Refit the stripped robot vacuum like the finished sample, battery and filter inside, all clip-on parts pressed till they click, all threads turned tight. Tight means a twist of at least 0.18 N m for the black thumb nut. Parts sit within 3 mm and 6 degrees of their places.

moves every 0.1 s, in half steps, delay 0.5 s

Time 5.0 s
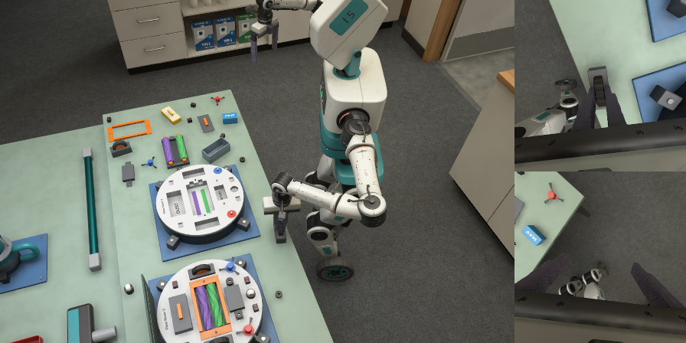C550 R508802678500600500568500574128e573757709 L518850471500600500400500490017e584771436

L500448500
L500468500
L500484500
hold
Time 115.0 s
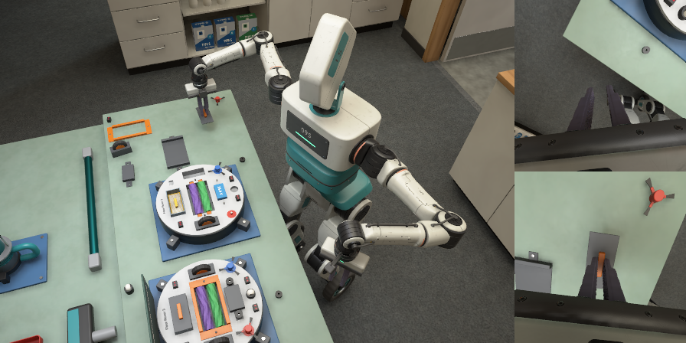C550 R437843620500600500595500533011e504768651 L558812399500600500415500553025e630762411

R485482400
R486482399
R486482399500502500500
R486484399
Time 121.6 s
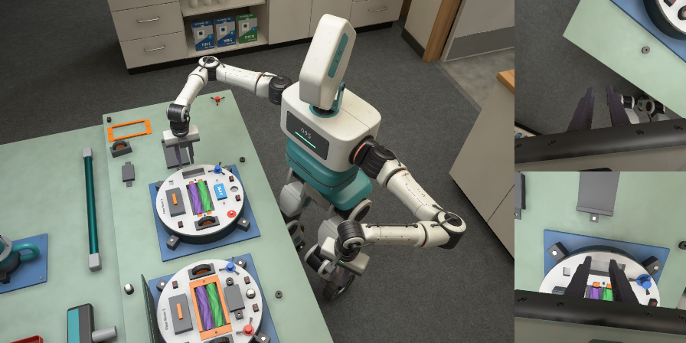C550 R427831542499600499596501528036e455769616 L558812398500600500415500553025e630762411

R517512603
R516514602e579502551
R519514602e578504542
R519512602e578502535
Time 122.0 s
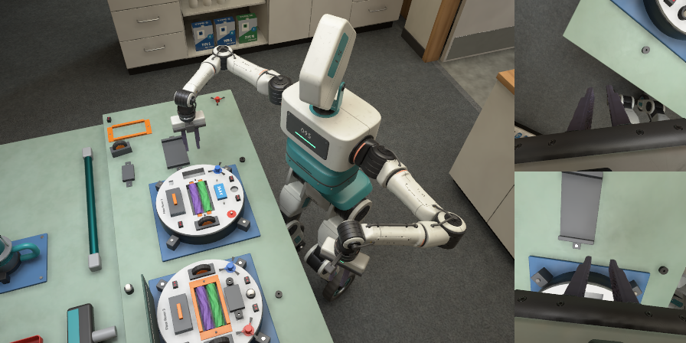C550 R431834566499600499596501528036e470769634 L558812398500600500415500553025e630762411

R519512602e575498527
R519512602e575500523
R519512602e569500517
R517512603e563498512
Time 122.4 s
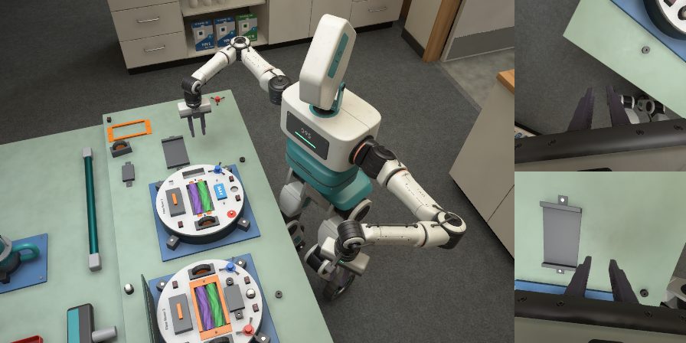C550 R435837588500600499596501528036e489769645 L558812398500600500415500553025e630762411

R517514603e556500509
R519514602
R518512601
R517512603
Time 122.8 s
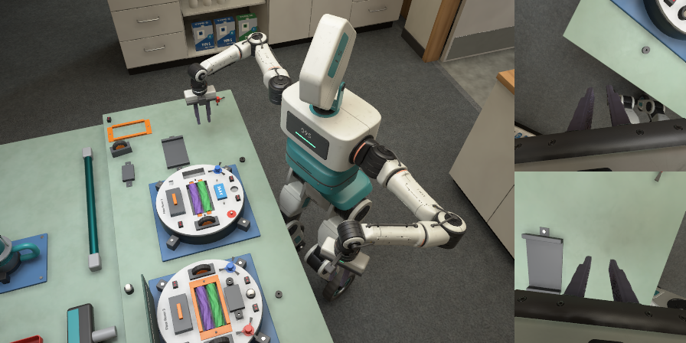C550 R440839611500600499596500528036e506769651 L558812398500600500415500553025e630762411

R517512603e527504501
R518512601e520510501
R516518594e513506501
R515522581e506506498
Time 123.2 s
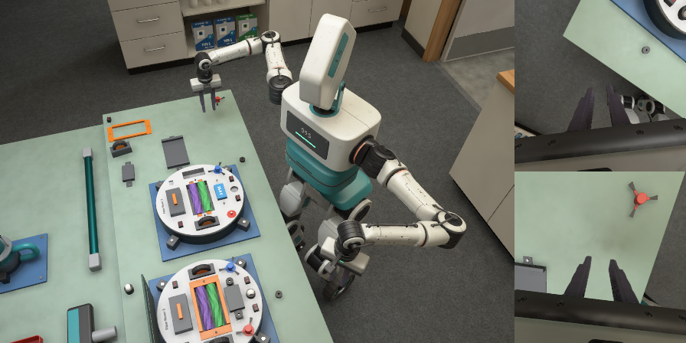C550 R443842634500600499596500528036e517768652 L558812398500600500415500553025e630762411

R510526551e500508500
R504528521e497510499 Le500500500
R499518506
R498506501
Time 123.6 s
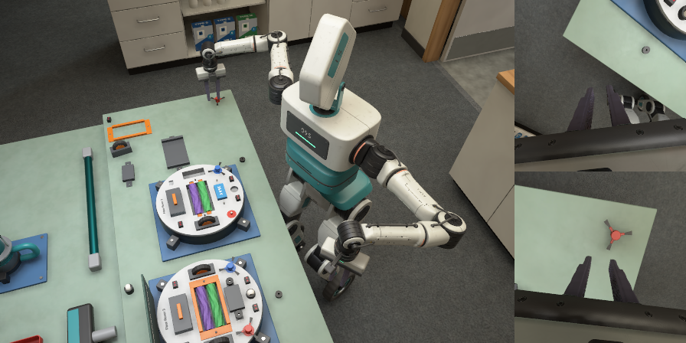C550 R447845657500600499596500528036e522770652 L558812398500600500415500553025e630762411

hold
hold
R502518499
R502534499
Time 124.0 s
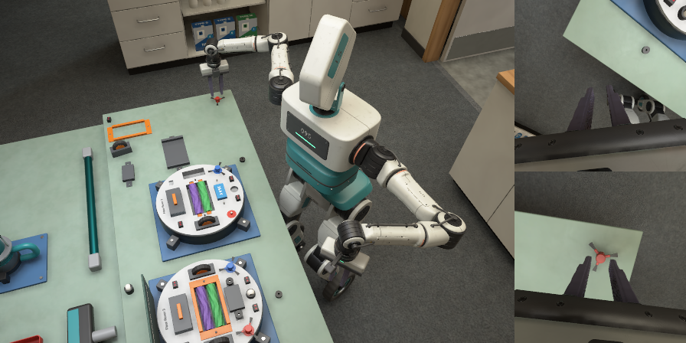C550 R449851667500600500596500528036e522771652 L558812398500600500415500553025e630762411

R500534500
R500524500
R500512500
hold
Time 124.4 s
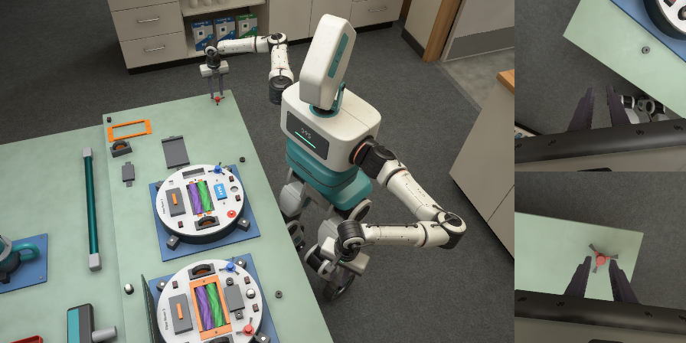C550 R449851667500600500596500528036e522772652 L558812398500600500415500553025e630762411

hold
R500500500500500500464
hold
hold
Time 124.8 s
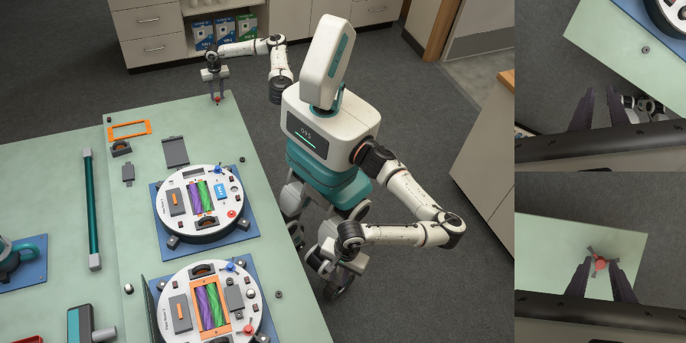C550 R449858666500600500596500528036e521773652 L558812398500600500415500553025e630762411

hold
hold
hold
R500496500
R500482500
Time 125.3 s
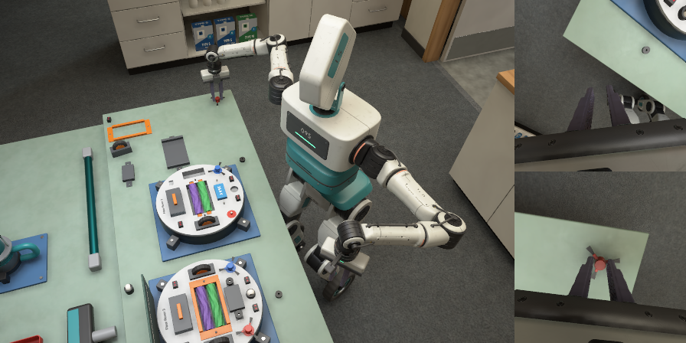C550 R449858667500600500596500528020e521773652 L558812398500600500415500553025e630762411

R500466500e503494501
R502450499e506486501
R500440500e507484500
R500450500
R500468500
R500486500
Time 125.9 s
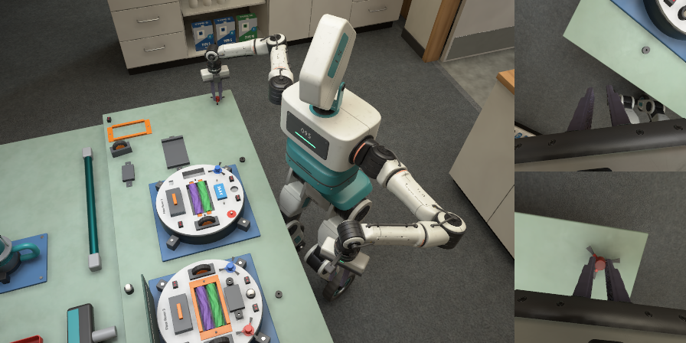C550 R449855667500600500596500528020e522772652 L558812398500600500415500553025e630762411

hold
hold
R502496470500498500500
R507490438500494500500
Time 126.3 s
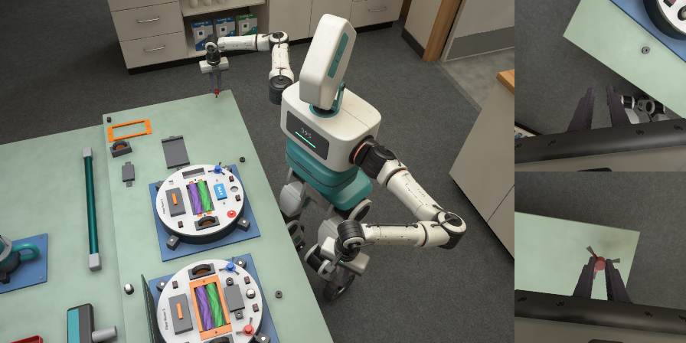C550 R449844666500600500596500528020e523769652 L558812398500600500415500553025e630762411

R510488417502490499500e516496499
R514488405499488498500e516498499
R512486399497488499500e504496499
R511484397497488499500e497494499
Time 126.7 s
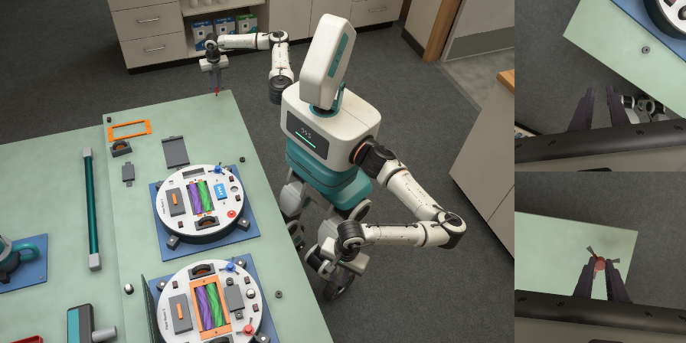C550 R449843666500600500596500528020e524768652 L558812399500600500415500553025e630762411

R511486397497488499500e491500501
R513486396499486498500e481502500
R511486397499486498500e472496501 Le500500500
R512486399499488498500e462500501
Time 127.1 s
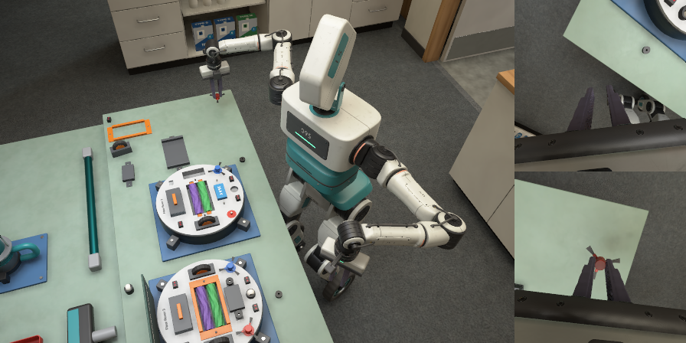C550 R452840647500600501593500536020e527767652 L558812398500600500415500553025e630762411

R505484399498488501500e452498500
R500486397497488499500e433500496
R486484399497488499500e412504490
R476486401499486498500e394506481
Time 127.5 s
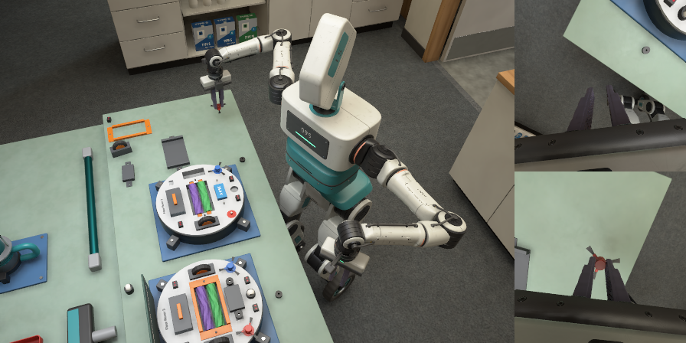C550 R455837624500600501589499545020e523767652 L558812399500600500415500553025e630762411

R476486401500486500500e390506471
R482486399498488501500
R490486397498490501500
R498488398499490498500
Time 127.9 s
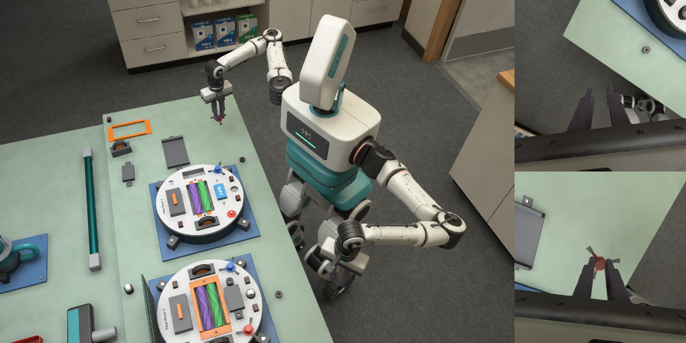C550 R456834601500600501585500553020e508767651 L558812398500600500415500553025e630762411

R507488397499490498500
R514488397498490501500
R525488400498488501500
R532488403497488499500
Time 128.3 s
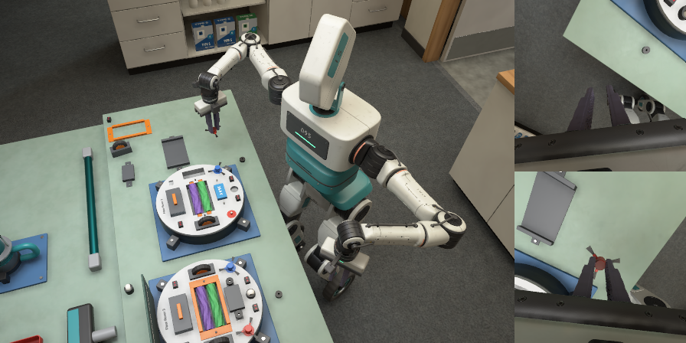C550 R451830578500600501579500561020e483768643 L558812398500600500415500553025e630762411

R540492407499488498500
R547494407500488500500e439496404 Le500502500
R547498407498488501500
R541500406497486499500
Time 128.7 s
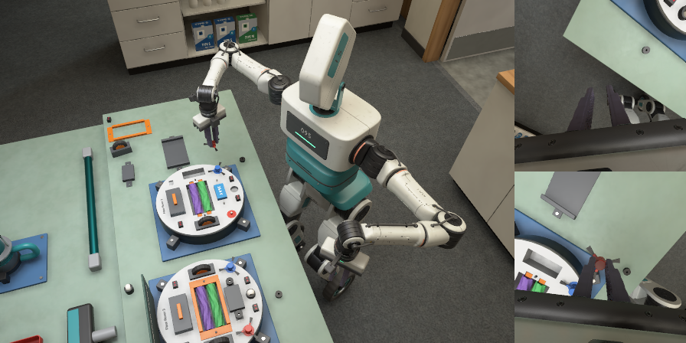C550 R453828556500600501574500567020e463769626 L558812398500600500415500553025e630762411

R529502402499486498500
R517500398499488498500
R513500396497488499500
R511502397498486501500
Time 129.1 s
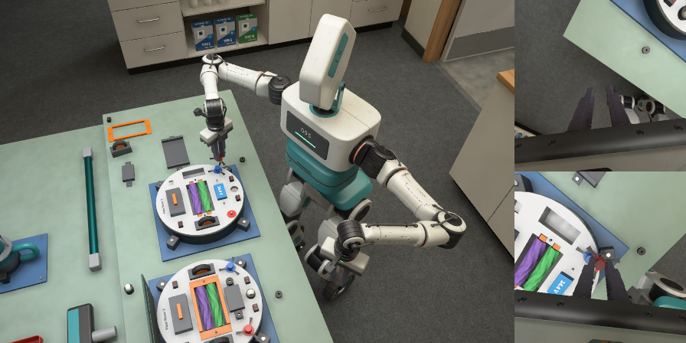C550 R463826535500600501568499574020e449769604 L558812398500600500415500553025e630762411

R511502397498486501500e504490397
R511500397498488501500e508490406
R510504405498488501500
R508514418497490499500
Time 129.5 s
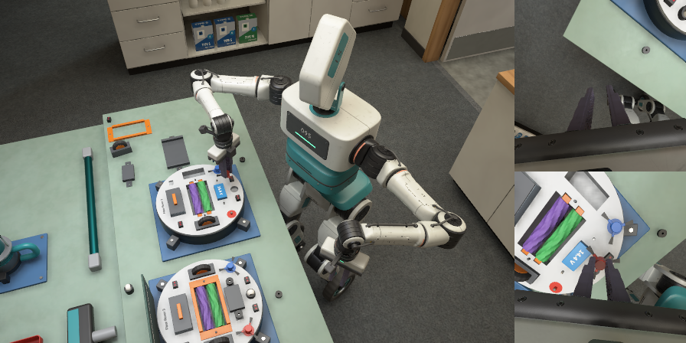C550 R469826513501600501560499580020e443769579 L558812398500600500415500553025e630762411

R504524447497494499500
R500526478
R499518496
hold
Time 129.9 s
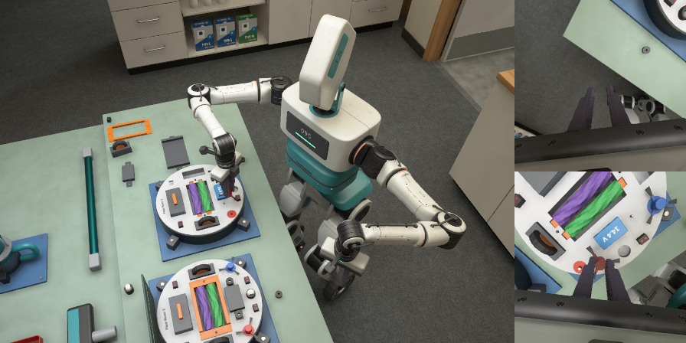C550 R472826490500600501552499585020e445768556 L558812398500600500415500553025e630762411

hold
hold
R499504503500498500500
R499510503
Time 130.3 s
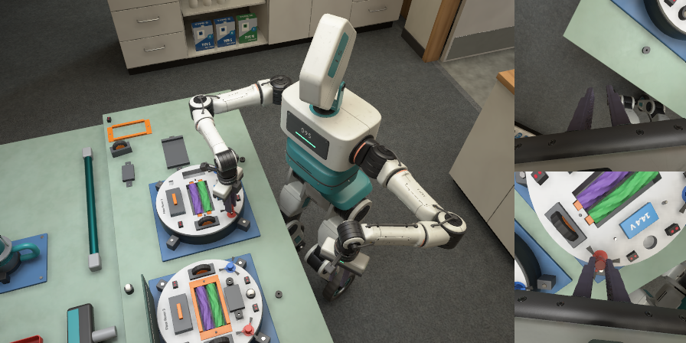C550 R473831480500600501549499587020e447770550 L558812398500600500415500553025e630762411

R500514500
R500516500
R500512500
R500510500
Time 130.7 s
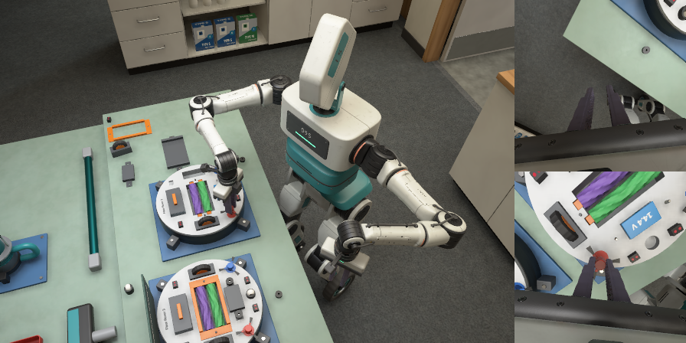C550 R473832481500600500548500588020e447771551 L558812398500600500415500553025e630762411

R500512500
R500512500
R500508500
hold
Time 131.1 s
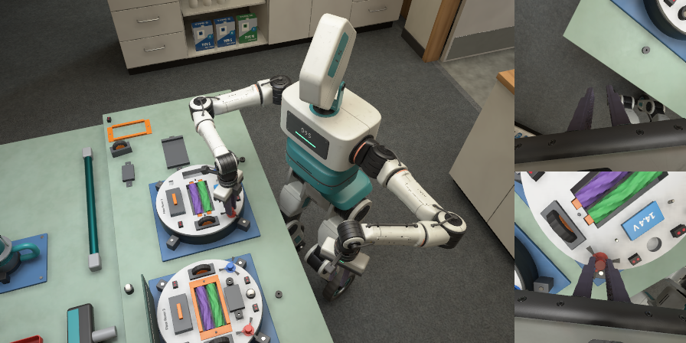C550 R473835481500600500548500588020e447772551 L558812398500600500415500553025e630762411

hold
R500512500
R500520500
R500526500
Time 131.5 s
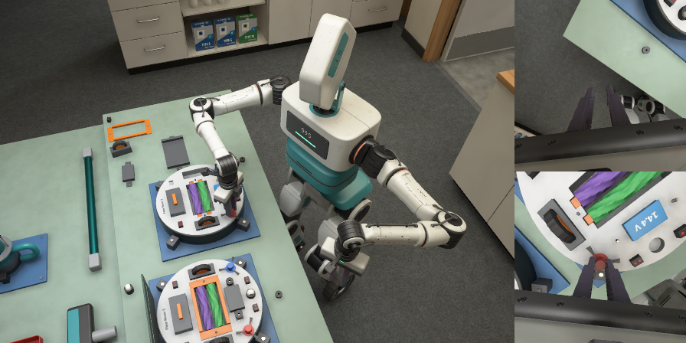C550 R473837481500600500548500588020e447773551 L558812398500600500415500553025e630762411

R500532500
R500534500
R501532502
R498518501
R498504501
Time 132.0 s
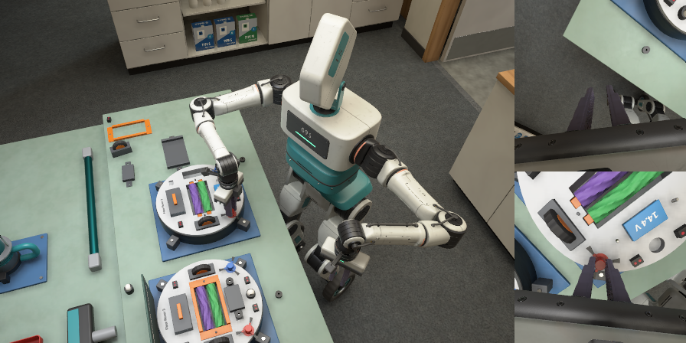C550 R473837481500600500548500588020e447773551 L558812399500600500415500553025e630762411

R498498501
R500494500
hold
hold
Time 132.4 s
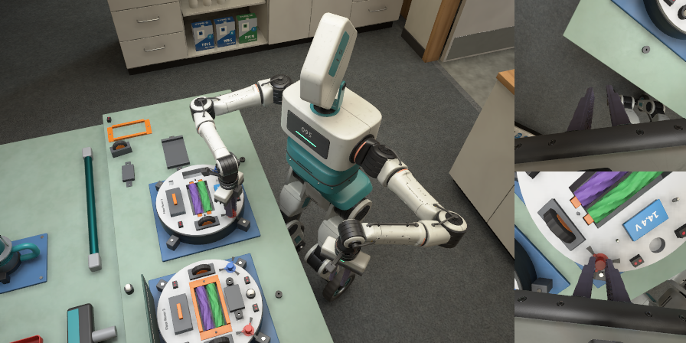C550 R473837481500600500548500588020e447773551 L558812399500600500415500553025e630762411

R500496500500500500510
R500500500500500500508
hold
hold
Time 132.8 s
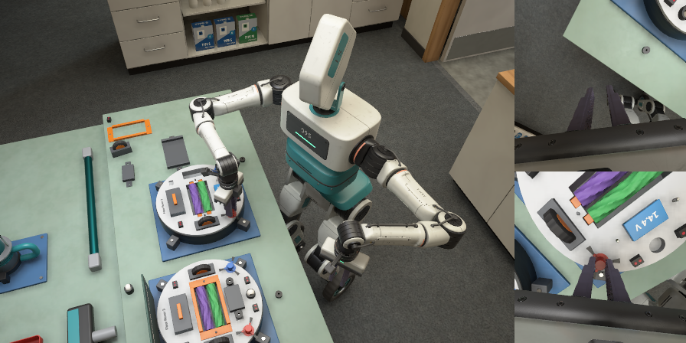C550 R473837481500600500548500588020e447773551 L558812398500600500415500553025e630762411

hold
R500496500
R500476500
R500456500
R501456502
R500466500
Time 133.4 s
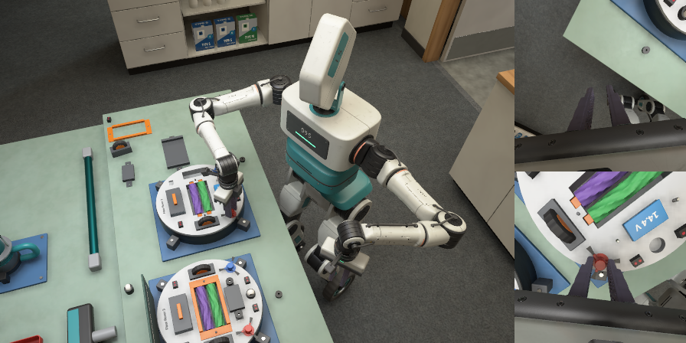C550 R473837481500600500548500588028e447773551 L558812398500600500415500553025e630762411

R500482500
hold
hold
B500500501
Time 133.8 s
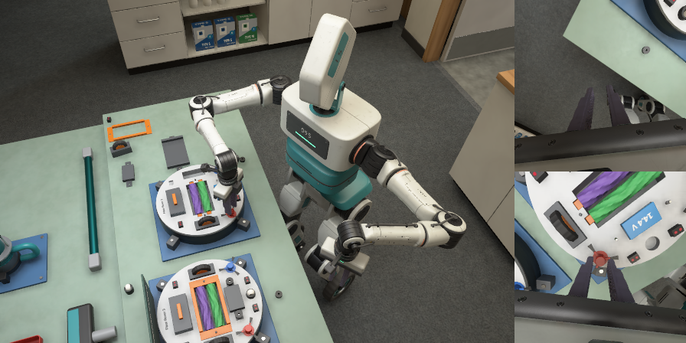C550 R473829481500600500548500588028e447770551 L558812398500600500415500553025e630762411

B500500506
B500500516
B500500528
R502500499 L502500499 B500500538
L503500501 B500500548
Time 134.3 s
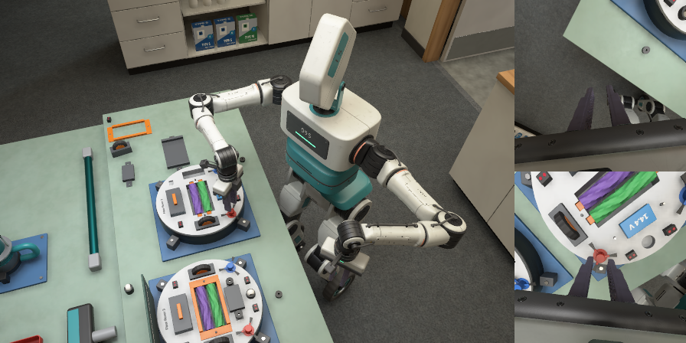C550 R473827481500600500548500588028e447769551 L558812398500600500415500553025e630762412

R502500499 L503500501 B500500557
R502500499501498502500 B500500564
B499500569
R500500500500500500500 B499500573
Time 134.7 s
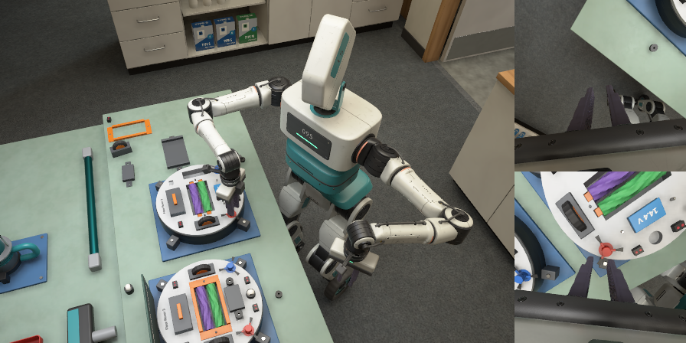C550 R477827473500600500541500591028e446769541 L569812398500600500411500546025e640762417

R500498500 B500500576
B501500576
B500500574
B500500571
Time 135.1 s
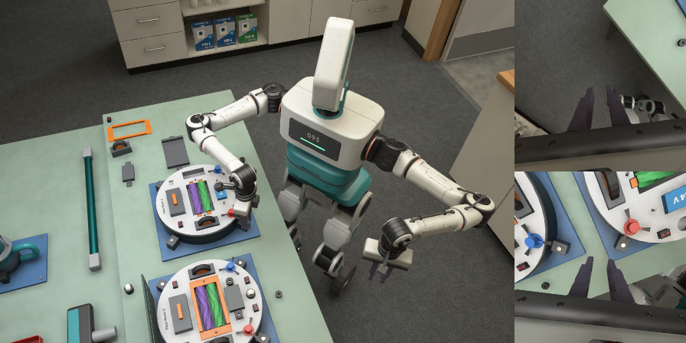C550 R492827457500600501521500598028e448768517 L596812401500600500404500528025e662762433

L501500502 B500500567
B500500561
B500500553
B500500543
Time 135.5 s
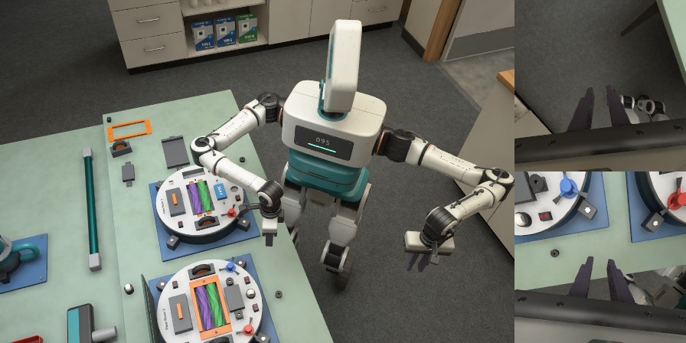C550 R512827441500600501498499600028e456768489 L627812411500600500400500504025e683762458

R498500501 B500500533
L499500498 B500500523
R497502499 B500500512
R497502499 L496500498 B503500507
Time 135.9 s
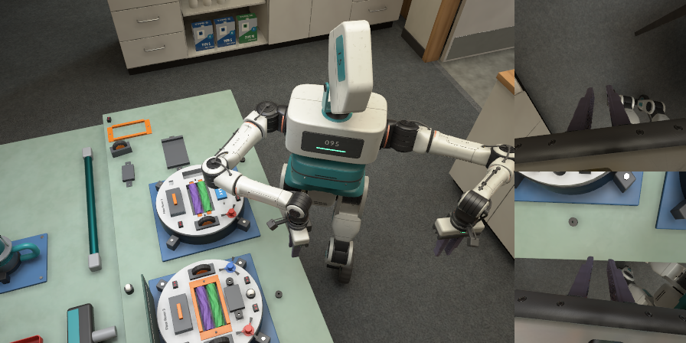C550 R532827432500600500479499598028e467768468 L650812424500600500401500485025e696762481

B511500516
L500500500 B522501533
B531501548
R505500497 B538502558
